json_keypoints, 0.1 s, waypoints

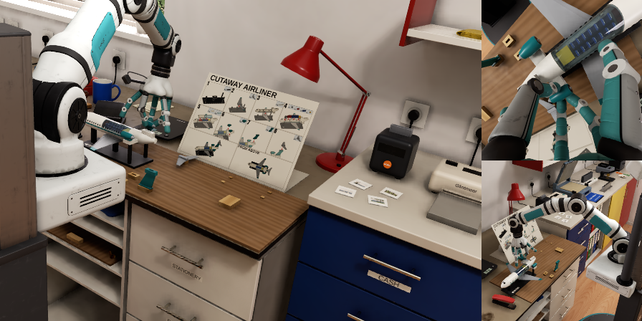R 600 284 134, -22 -1 -98, 97 7 -22, 17, tips 0 -17 146, 89 -29 145, 9 13 146, -9 13 146, -100 -32 140. Base. Camera -449 -786 661, 77 51 -39, 60 -79 13
{"arm": {"points": [626.2, 284.8, 250.8, 582.0, 282.4, 137.7, 617.8, 284.8, 129.7], "thumb": [0.0, -17.3, 146.4], "index": [89.1, -28.8, 144.9], "middle": [9.4, 13.1, 145.6], "ring": [-9.5, 12.5, 146.0], "little": [-99.8, -32.4, 140.1]}, "base": [0.0, 0.0, 0.000]}

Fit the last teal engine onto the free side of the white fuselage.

{"arm": {"points": [627.2, 284.8, 242.1, 590.0, 282.4, 127.5, 611.9, 284.0, 122.6], "thumb": [-1.0, 3.7, 133.3], "index": [88.7, -28.7, 145.1], "middle": [6.4, -1.9, 137.6], "ring": [-4.2, -6.3, 135.0], "little": [-99.7, -32.4, 140.5]}, "base": [0.1, -0.2, 0.000]}
